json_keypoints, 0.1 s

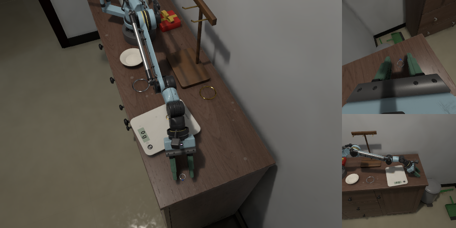R 570 462 29, 61 38 -70, 53 -85 0, 44. Camera 855 573 853, -49 -25 -84, -41 91 -3
{"arm": {"points": [496.9, 416.2, 112.5, 553.5, 488.6, 29.0, 587.0, 434.4, 29.0]}}

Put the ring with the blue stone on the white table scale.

{"arm": {"points": [499.1, 416.6, 105.5, 555.7, 489.0, 22.0, 589.2, 434.8, 22.0]}}
